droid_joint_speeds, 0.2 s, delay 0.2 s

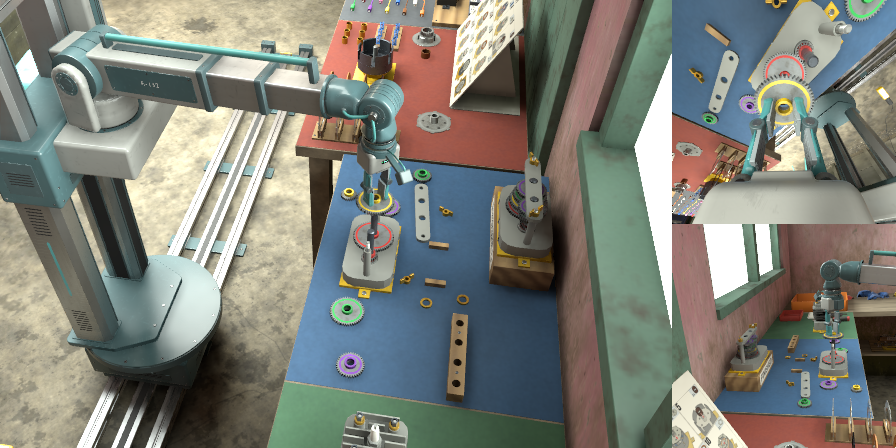R joints 13 96 103 103 0 -97 35, 694 -153 165, 0 0 -100, -75 -66 0, 22. Torso joints 628. Camera 788 -1183 1134, -12 69 -72, 99 17 0

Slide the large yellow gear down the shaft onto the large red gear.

[0.00, 0.00, 0.000, 0.000, 0.00, 0.00, 0.00, 0.90, 0.000]
